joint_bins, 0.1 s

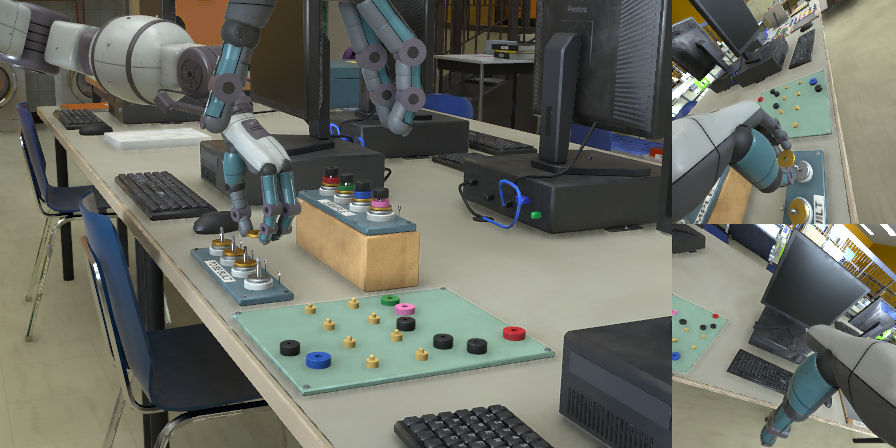R joints 83 90 -39 129 75 -72 41, 585 -420 342, 0 0 -100, 100 0 0, 119, tips 21 -14 152, 30 130 154, 6 130 155. L joints 86 67 -70 121 72 -50 2, 618 207 96, 0 1 -100, -62 78 0, 28, tips 21 -32 153, 33 -82 154, 9 -80 154. Torso joints 405. Base. Camera 459 -1159 428, 19 95 -23, 98 -20 1

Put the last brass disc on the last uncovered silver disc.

128 128 128 128 128 128 128 255 128 128 128 128 128 128 128 128 128 127 128 127 127 127 129 128 28 128 128 128 128 128 128 128 128 128 128 128 128 128
